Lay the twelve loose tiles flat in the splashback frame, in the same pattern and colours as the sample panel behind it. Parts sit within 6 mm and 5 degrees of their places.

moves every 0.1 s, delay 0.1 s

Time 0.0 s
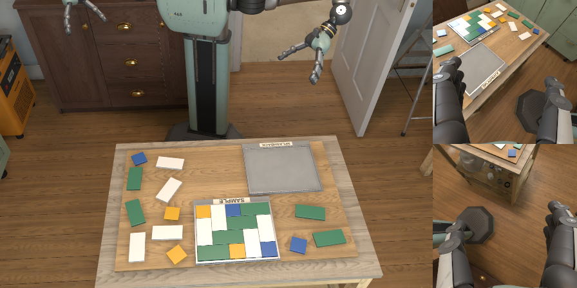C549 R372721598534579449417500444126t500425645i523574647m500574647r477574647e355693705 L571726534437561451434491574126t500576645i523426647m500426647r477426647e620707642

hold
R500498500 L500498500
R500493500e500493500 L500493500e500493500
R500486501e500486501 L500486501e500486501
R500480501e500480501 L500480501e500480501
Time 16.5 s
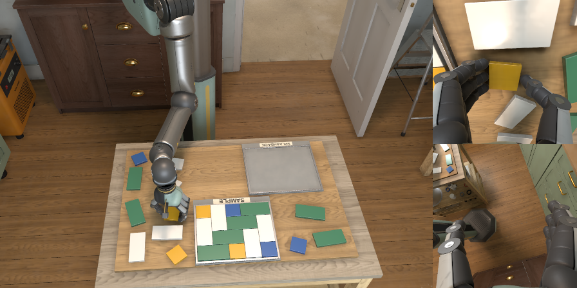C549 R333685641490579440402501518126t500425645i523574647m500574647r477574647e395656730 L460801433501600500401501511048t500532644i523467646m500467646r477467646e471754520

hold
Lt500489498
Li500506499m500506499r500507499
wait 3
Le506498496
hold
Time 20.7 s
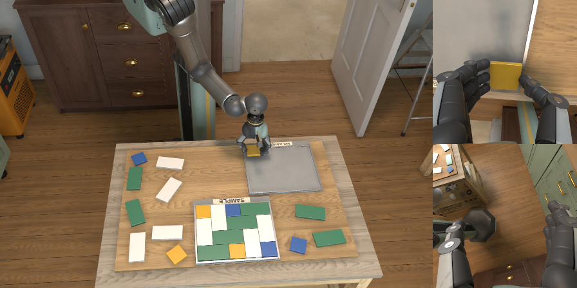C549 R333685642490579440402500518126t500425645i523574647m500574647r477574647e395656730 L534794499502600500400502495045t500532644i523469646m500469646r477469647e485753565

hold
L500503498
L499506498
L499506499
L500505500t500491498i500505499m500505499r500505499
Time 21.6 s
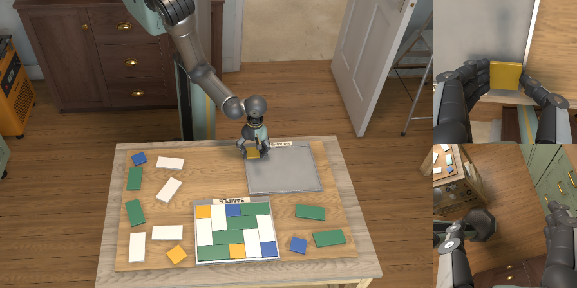C549 R333685642490579440402500518126t500425645i523574647m500574647r477574647e395656730 L534797498502600500400502495047t500533645i523468647m500468647r477468647e483754564

Lt500503500i500497500m500497500r500498500
Lt500506500i500495500m500495500r500495500
hold
hold
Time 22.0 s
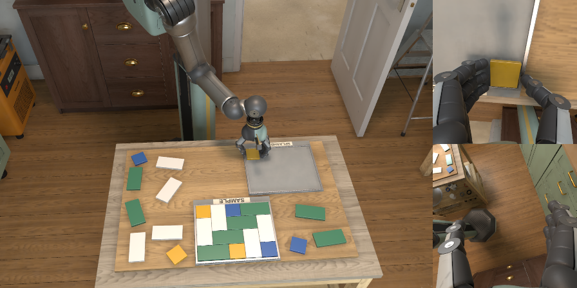C549 R333685642490579440402500518126t500425645i523574647m500574647r477574647e395656730 L534797498502600500400502495053t500536645i523465647m500465647r477465647e483754564

L501496500
L501491499i500499500m500499500r500499500
L500486497499500499500
L498483493497501496500
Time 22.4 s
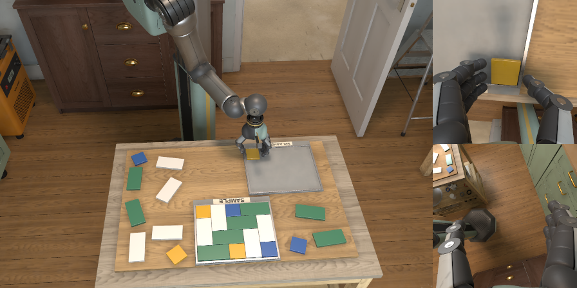C549 R333685642490579440402500518126t500425645i523574647m500574647r477574647e395656730 L534795498503600500400503495057t500538645i523463647m500463647r477463647e484754564

L494481481494503492500
L488481467491505490500
L479488453489508489500
L471495445489510491500
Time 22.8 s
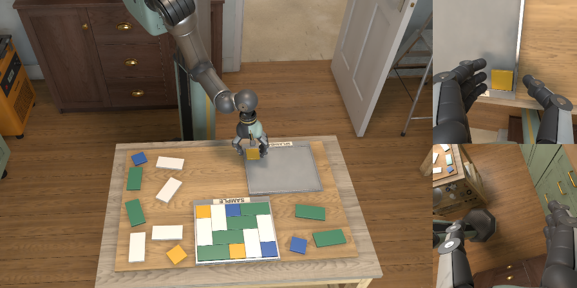C549 R333685642490579440402500518126t500425645i523574647m500574647r477574647e395656730 L530787487515598489401515500057t500538645i523463646m500463647r477463647e485753566

L463499443490511494500
L457500448491511497500
L450500454494512501500
L445500461497512503500
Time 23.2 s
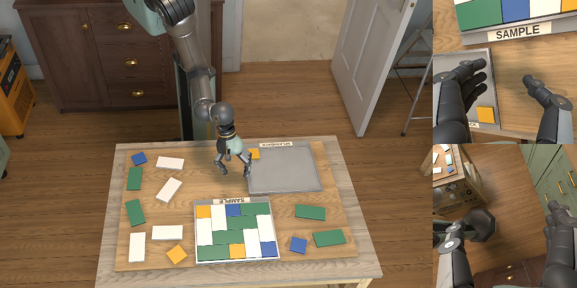C549 R333685641490579440402500518126t500425645i523574647m500574647r477574647e395656730 L513786464519594472404523513057t500538645i523463646m500463647r477463647e483755560

L439500469498511504500
L437501478499511504500
L436504487502511504500
L436508495506511505500e507499481
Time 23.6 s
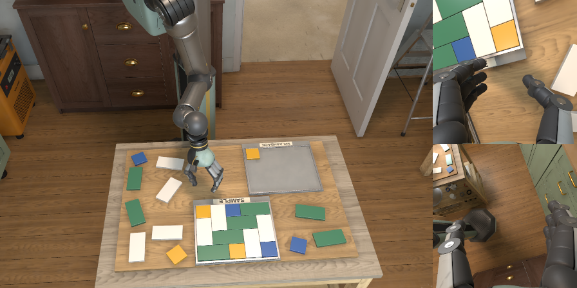C549 R333685642490579440402500518126t500425645i523574647m500574647r477574647e395656730 L485786452509594468406519530057t500538645i523463646m500463647r477463647e484755553

L441512501512510504500e507499471
L448513504518508503500
L461514506519506501500
L474513505515505500500
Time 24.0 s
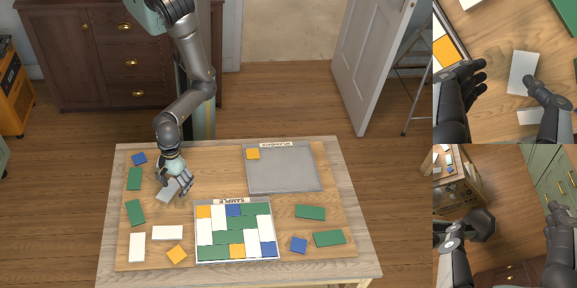C549 R333685642490579440402501518126t500425645i523574647m500574647r477574647e395656730 L460792453502599487411508545057t500538645i523463646m500463647r477463647e488755541

L486509504509503501500
L494505503504501501500
L499503502
hold
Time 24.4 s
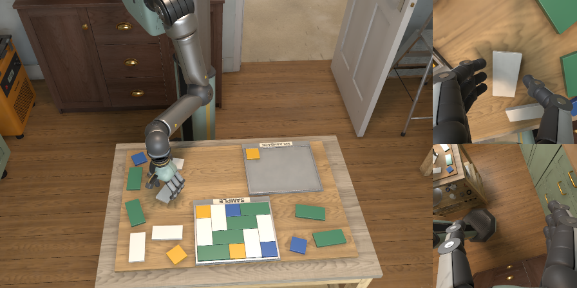C549 R333685641490579440402501518126t500425645i523574647m500574647r477574647e395656730 L454795455502600499413502549057t500538645i523463646m500463647r477463647e485755534

hold
hold
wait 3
L501499501
hold
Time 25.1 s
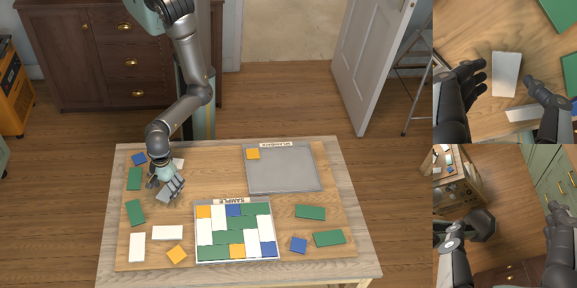C549 R333685641490579440402501518126t500425645i523574647m500574647r477574647e395656730 L454796455502600499413502549057t500538645i523463646m500463647r477463647e485755534

hold
hold
L501507500
L500513500
L500513500
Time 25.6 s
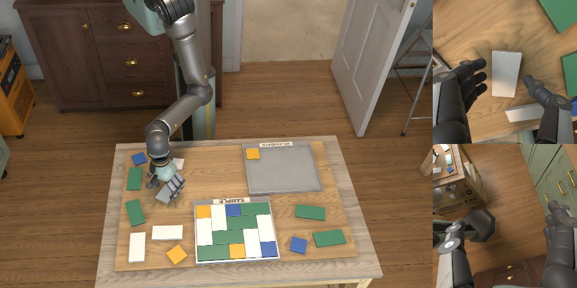C549 R333685641490579440402501518126t500425645i523574647m500574647r477574647e395656730 L454797455502600499413502549057t500538645i523463646m500463647r477463647e484755534

L501509499t500498500i500502500m500502500r500502500
L501506500t500497500i500501500m500501500
Lt500494500i500503500m500503500r500503500
L502501500t500498500
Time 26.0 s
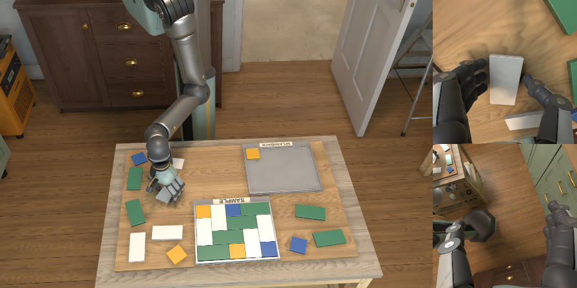C549 R333685641490579440402501518126t500425645i523574647m500574647r477574647e395656730 L454801455502600499413502549056t500537645i523464647m500464647r477464647e482756536

L502502500t500495500i500505500m500505500r500505500
Lt500495500i500505500m500505500r500505500
Li500505500m500505500r500505500
Li500504500m500504500r500504500
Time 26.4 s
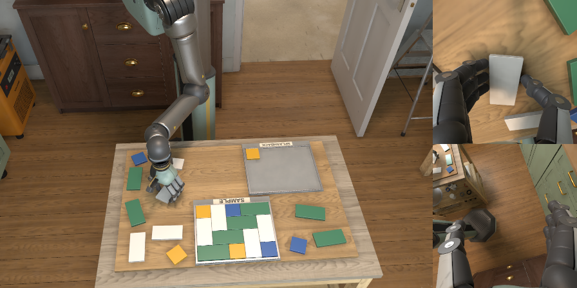C549 R333685642490579440402501518126t500425645i523574647m500574647r477574647e395656730 L454801455501600499413502549049t500535645i523468647m500468647r477468647e481756536

Lt500498500i500501500m500501500r500501500
Lt500493499i500502499m500502499r500502499
Lt500488498i500504499m500504499r500505499
Lt500487497i500505499m500505499
L502497500t500487497i500506499m500505499r500506499
L502491499m500506499
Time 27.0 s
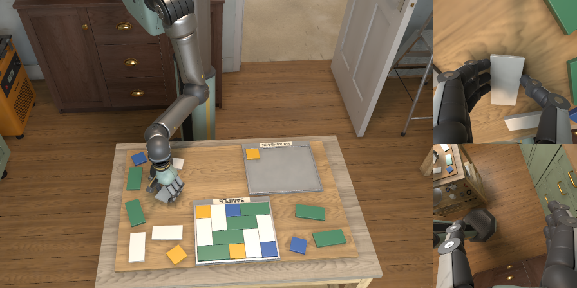C549 R333685642490579440402501518126t500425645i523574647m500574647r477574647e395656730 L454801455501600499413502549045t500533644i523470646m500470646r477470647e481756536

L503485499r500507499
L507481499498499500500
L519479497491497501500
L532479496484495501500
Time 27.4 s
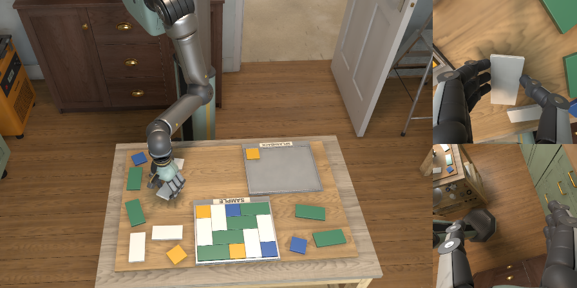C549 R333685641490579440402501518126t500425645i523574647m500574647r477574647e395656730 L456794454501600496412503548045t500533644i523470646m500470646r477470647e485755535

L547482496482493499500
L557485497484492497500
L562490501488491496500
L561495504493490496500
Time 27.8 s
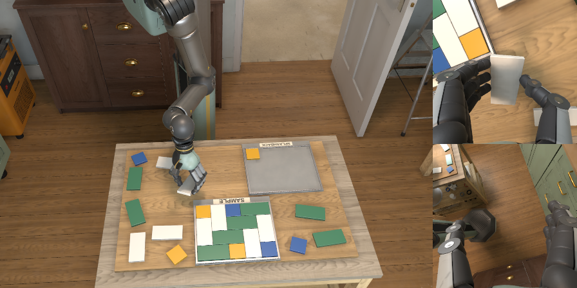C549 R333685642490579440402500518126t500425645i523574647m500574647r477574647e395656730 L478787452505596472408515535045t500533644i523470646m500470646r477470647e487755548

L560498508497490496500
L560500513500490496500
L559501518501490497500
L558500522501490497500
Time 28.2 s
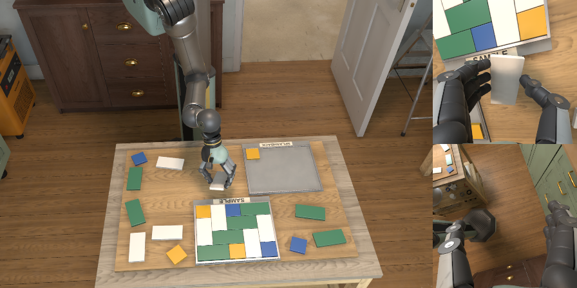C549 R333685641490579440402501518126t500425645i523574647m500574647r477574647e395656730 L504786456514594469404521520045t500533644i523470646m500470646r477470647e482756554

L555500528502490497500
L553500532503490497500
L550500535504490499500
L546502538506490502500
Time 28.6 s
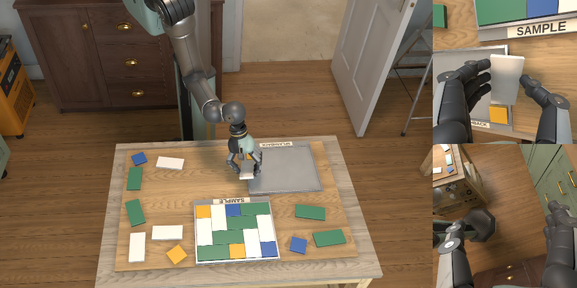C549 R333685642490579440402500518126t500425645i523574647m500574647r477574647e395656730 L529786469522594475403524507045t500533644i523470646m500470646r477470647e479756556

L539507536509491506500
L533511532511493509500
L526513526512494512500
L518513519511496513500
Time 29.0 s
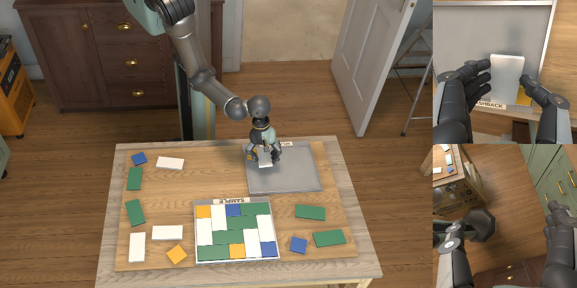C549 R333685642490579440402501518126t500425645i523574647m500574647r477574647e395656730 L545790485514599491401513497045t500533644i523470646m500470646r477470647e485755554

L510510510507498509500
L504506504503499505500
L500502501
L499500501
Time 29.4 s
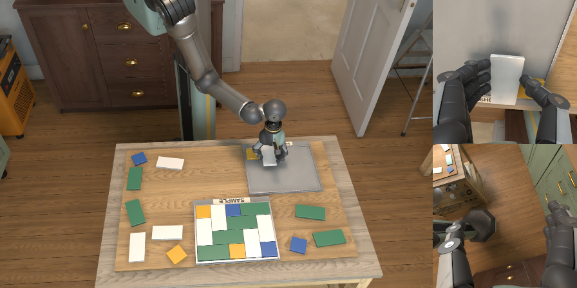C549 R334685641490579440402500518126t500425645i523574647m500574647r477574647e395656730 L549794489502600500400502495045t500533644i523470646m500470646r477470647e491754550

hold
hold
L501505500
L500509500501500500500
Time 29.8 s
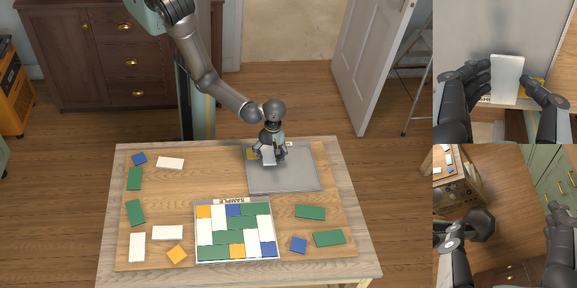C549 R333685642490579440402500518126t500425645i523574647m500574647r477574647e395656730 L549794489502600500400502495045t500533644i523470646m500470646r477470647e491754550

L499507500
L499504499
L498503499
L497502500t500491499i500505500m500504500r500505499
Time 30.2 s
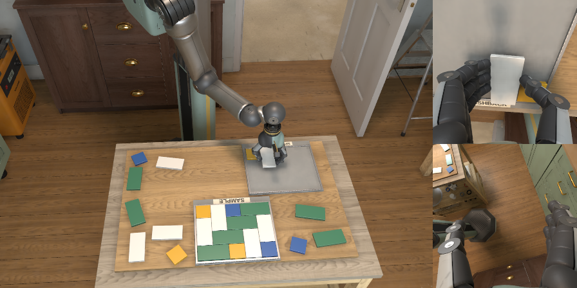C549 R333685642490579440402500518126t500425645i523574647m500574647r477574647e395656730 L548797489502600500400502495045t500533644i523470646m500470646r477470647e490754549

L498503500t500497500i500502500m500502500r500502500
L500503500t500501500i500499500m500499500r500499500
L501502500
L501501499t500501500i500499500m500499500r500499500
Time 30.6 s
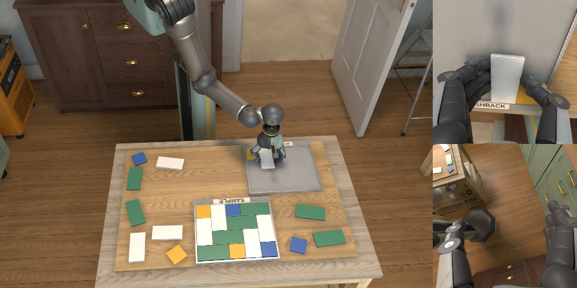C549 R333685642490579440402500518126t500425645i523574647m500574647r477574647e395656730 L548798489502600500400502495046t500534645i523470647m500470647r477470647e488755549

L500501499t500502500i500497500m500497500r500497500
Lt500504500i500496500m500496500r500496500
Lt500504500i500495500m500495500r500494500
Li500496500m500496500
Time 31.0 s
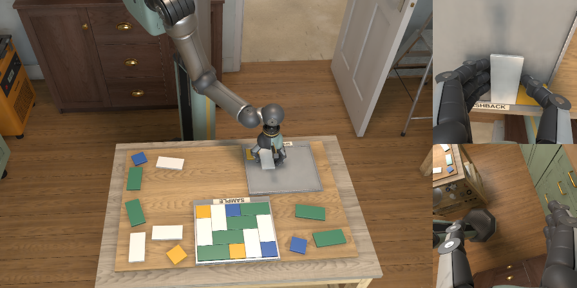C549 R333685642490579440402500518126t500425645i523574647m500574647r477574647e395656730 L548799489502600500400502495051t500536645i523467647m500467647r477467647e488755549

hold
hold
Li500499500m500499500
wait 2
L500496500
L499491499t500501500i500499500m500499500r500499500
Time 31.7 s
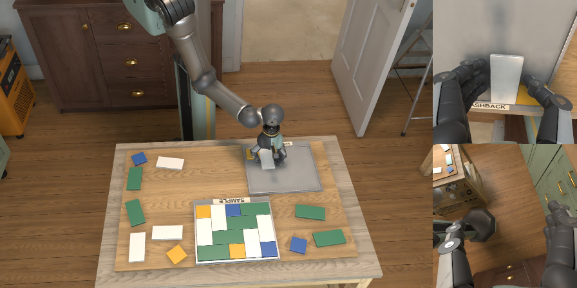C549 R333685642490579440402500518126t500425645i523574647m500574647r477574647e395656730 L548798489502600500400502495057t500538645i523464647m500464646r477463647e488755549

L499486498499501498500
L497482494497504496500e505498508
L489481482494513492500
L481481469492522488500
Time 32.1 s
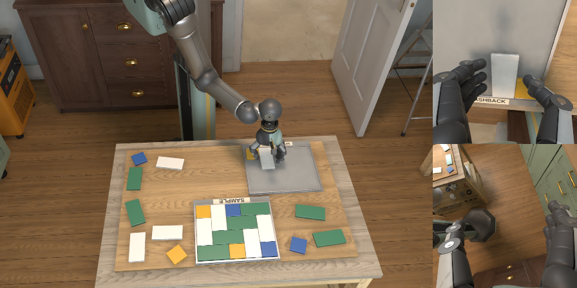C549 R333685642490579440402500518126t500425645i523574647m500574647r477574647e395656730 L547792487507600497400507500058t500539645i523463646m500463646r477463647e490754552

L471486457492530486500
L465491448493537485500
L461496445495540487500
L459499445497541490500
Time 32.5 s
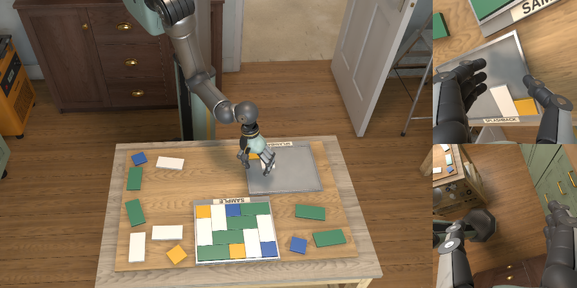C549 R333685642490579440402500518126t500425645i523574647m500574647r477574647e395656730 L533786467521595478415529545058t500539645i523463646m500463646r477463647e482756552

L457501447500541492500
L456501449502540493500
L454500451503539493500
L451500453503540493500
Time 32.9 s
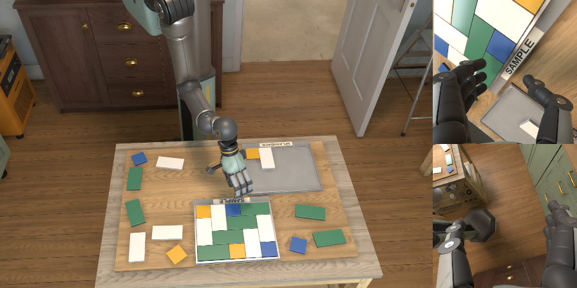C549 R333685641490579440402500518126t500425645i523574647m500574647r477574647e395656730 L513786444516593467461536585058t500539645i523463646m500463646r477463647e474757543

L449500455502540492500
L447500458501539492500
L445500461501540492500
L444500462501540492500
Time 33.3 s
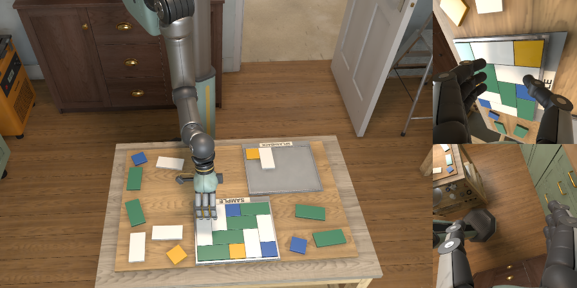C549 R333685641490579440402501518126t500425645i523574647m500574647r477574647e395656730 L489786425507593464522534591058t500539645i523463646m500463646r477463647e471757532

L444500465500539491500
L442500467500539491500
L441503470502539491500
L441507473506538492500
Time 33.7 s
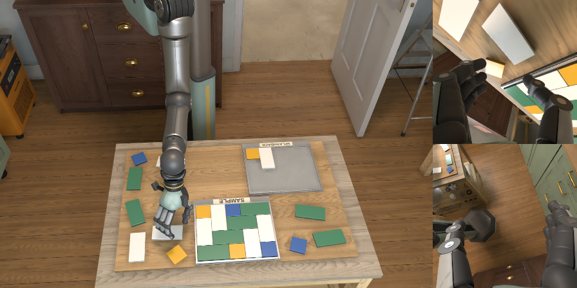C549 R333685641490579440402501518126t500425645i523574647m500574647r477574647e395656730 L463786409498593463575526561058t500539645i523463646m500463646r477463647e466754520

L446511476514535493500
L452512480520531493500
L464512485519524495500
L475512491515517497500
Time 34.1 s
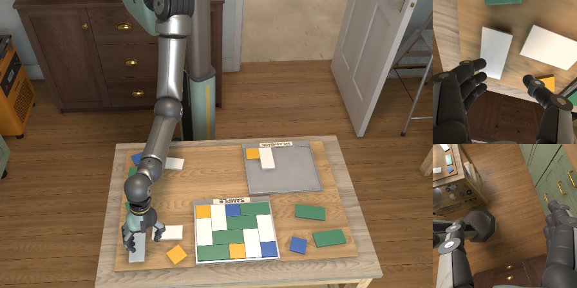C549 R333685641490579440402501518126t500425645i523574647m500574647r477574647e395656730 L439792400496599487598506520058t500539645i523463646m500463646r477463647e459744498

L485509496510510498500
L494505499504504500500
L499502501501501501500
hold
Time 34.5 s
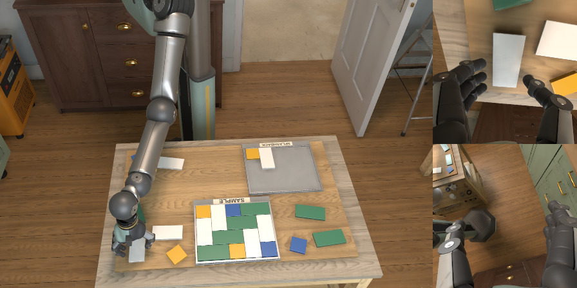C549 R333685641490579440402500518126t500425645i523574647m500574647r477574647e395656730 L434796398498600500600502507058t500539645i523463646m500463646r477463647e455734486

L501500501500500500500
hold
hold
hold
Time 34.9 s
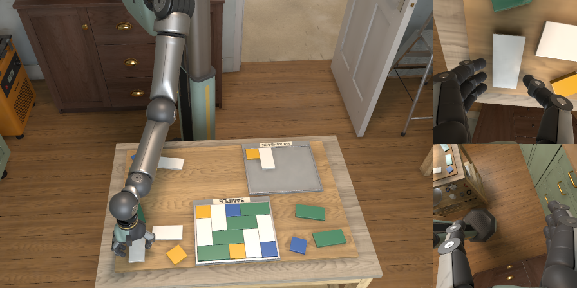C549 R333685641490579440402500518126t500425645i523574647m500574647r477574647e395656730 L433796398498600500600502507058t500539645i523463646m500463646r477463647e455734486

L501498501
hold
hold
hold
L501506500
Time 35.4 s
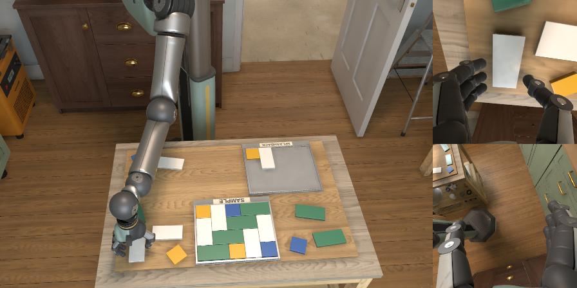C549 R333685641490579440402500518126t500425645i523574647m500574647r477574647e395656730 L434796399498600500600502507058t500539645i523463646m500463646r477463647e455734486

L502511500
L502511500
L501509500t500498500i500502500m500502500r500502500
L500505500i500501500m500501500r500501500
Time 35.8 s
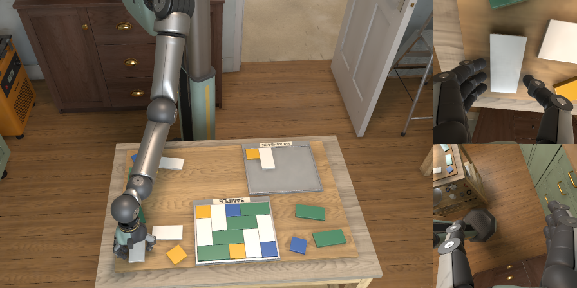C549 R333685641490579440402500518126t500425645i523574647m500574647r477574647e395656730 L434800398498600500600502507058t500539645i523463646m500463646r477463647e455734486

L500502501t500494500i500503500m500503500r500503500
Lt500498500r500503500
L501501501t500495500i500505500m500505500r500505500
Lt500495500i500505500m500505500r500505500
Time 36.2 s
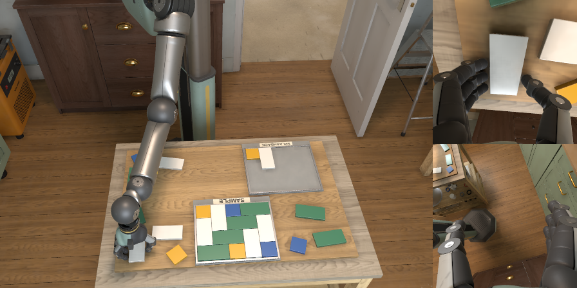C549 R333685641490579440402500518126t500425645i523574647m500574647r477574647e395656730 L434801398498600500600502507053t500536645i523465647m500465647r477465647e455734485

Li500505500m500505500r500505500
Lt500495500i500504500m500504500r500505500
Lt500497500i500501500m500501500r500501500
Lt500492498i500503499m500503499r500503499
Lt500487497i500505499m500505499r500505499
hold
L500496501t500487498i500506499m500506499r500506499
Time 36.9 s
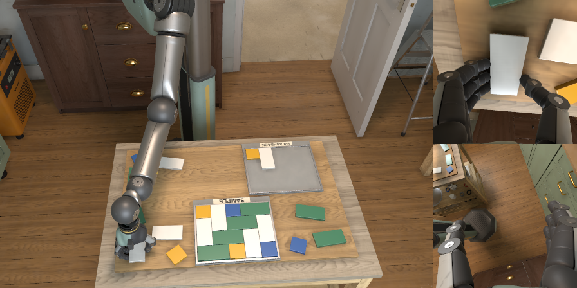C549 R333685641490579440402501518126t500425645i523574647m500574647r477574647e395656730 L434801398498600500600502507045t500533644i523470646m500469646r477469647e456733485

L501490501
L503484501499500500500i500507499m500507499
L507481503497500501500
L518479508491500502500
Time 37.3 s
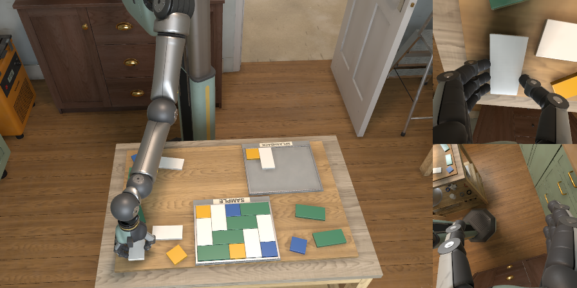C549 R333685641490579440402501518126t500425645i523574647m500574647r477574647e395656730 L434797398498600499600502507045t500532645i523470647m500469647r477469647e455734486

L532479514484500502500
L547481521481500502500
L557484527481500500500
L560489530486500497500
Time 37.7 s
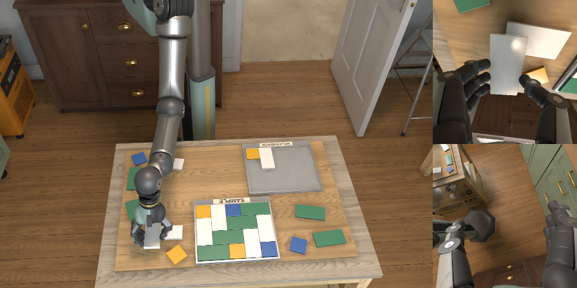C549 R333685641490579440402500518126t500425645i523574647m500574647r477574647e395656730 L451788405495597475600507506045t500532645i523470647m500470647r477469647e460747503

L559494531491500496500
L557498531496500496500
L556500534500499495500
L554499537502499495500
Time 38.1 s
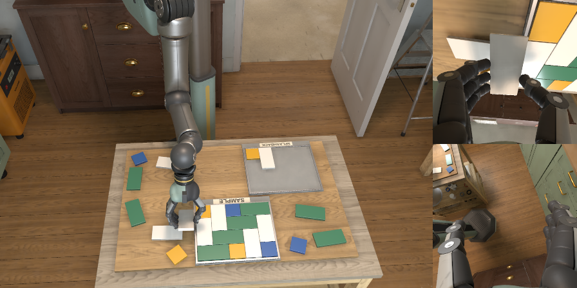C549 R333685641490579440402500518126t500425645i523574647m500574647r477574647e395656730 L477786418500593464600502505045t500532645i523470647m500470647r477469647e464755522

L553499539503499495500
L552499541503499495500
L550499543502499495500
L547500544503499495500
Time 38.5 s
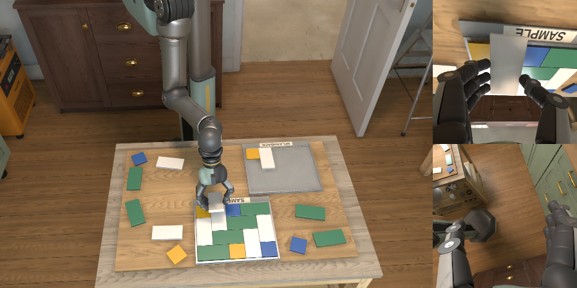C549 R333685641490579440402500518126t500425645i523574647m500574647r477574647e395656730 L500786436507594467600494507045t500532645i523470647m500470647r477469647e462756530

L545500546504499495500
L543500547506499496500
L541502548509499499500
L536506543512500503500
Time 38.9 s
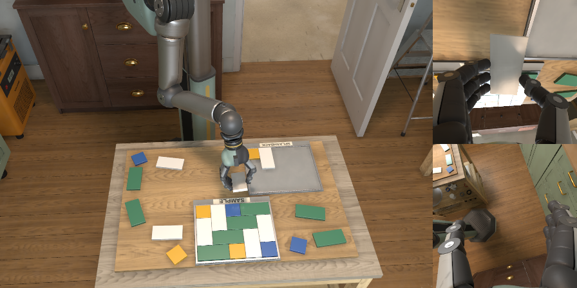C549 R333685642490579440402500518126t500425645i523574647m500574647r477574647e395656730 L520786457514595473599488507045t500532645i523470647m500470647r477469647e457756534

L531511538514500506500
L524514528515500509500
L518513520514500510500
L510509511509500508500
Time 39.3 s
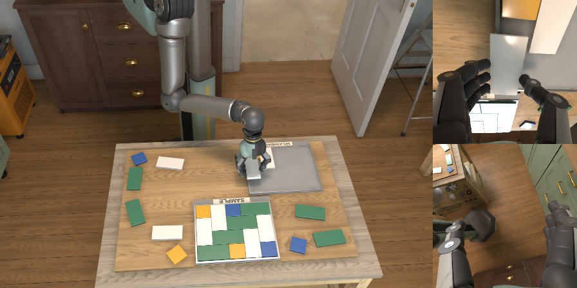C549 R333685641490579440402501518126t500425645i523574647m500574647r477574647e395656730 L533792472504600493600497505045t500532645i523470647m500470647r477469647e461755526

L504506505505500504500
hold
hold
hold
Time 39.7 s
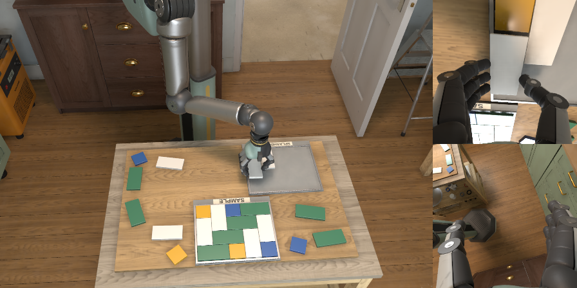C549 R333685641490579440402500518126t500425645i523574647m500574647r477574647e395656730 L534794475498600500600502505045t500532645i523470647m500470647r477469647e466755523

hold
hold
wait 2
L500501499
hold
